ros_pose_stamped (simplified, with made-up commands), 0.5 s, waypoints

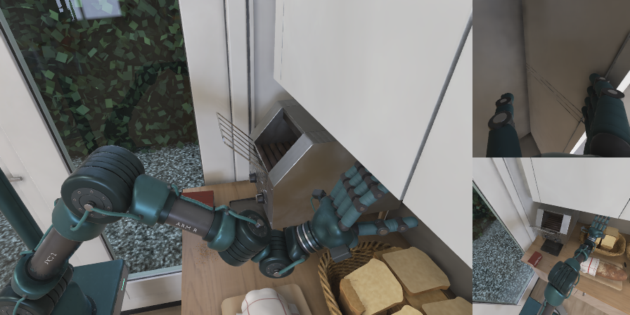R 806 -168 1286, 78 -16 61, -59 13 79, 126, tips 0 -76 144, 35 70 148, 12 70 148, -12 69 149, -35 67 149. Camera 497 -466 1606, 11 83 -54, 99 -16 -5
pose: {position: {x: 0.8056, y: -0.1676, z: 1.2857}, orientation: {x: 0.344, y: 0.280, z: 0.565, w: 0.696}}
gripper: {position: 0.1261}
thumb: {thumb_x: 0.0000, thumb_y: -0.0761, thumb_z: 0.1445}
index: {index_x: 0.0345, index_y: 0.0699, index_z: 0.1481}
middle: {middle_x: 0.0115, middle_y: 0.0698, middle_z: 0.1481}
ring: {ring_x: -0.0115, ring_y: 0.0692, ring_z: 0.1486}
little: {little_x: -0.0345, little_y: 0.0667, little_z: 0.1494}

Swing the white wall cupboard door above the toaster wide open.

pose: {position: {x: 0.7982, y: -0.1681, z: 1.2933}, orientation: {x: 0.341, y: 0.277, z: 0.565, w: 0.698}}
thumb: {thumb_x: 0.0000, thumb_y: -0.0757, thumb_z: 0.1446}
index: {index_x: 0.0345, index_y: 0.0812, index_z: 0.1440}
middle: {middle_x: 0.0115, middle_y: 0.0811, middle_z: 0.1440}
ring: {ring_x: -0.0115, ring_y: 0.0822, ring_z: 0.1433}
little: {little_x: -0.0345, little_y: 0.0839, little_z: 0.1422}
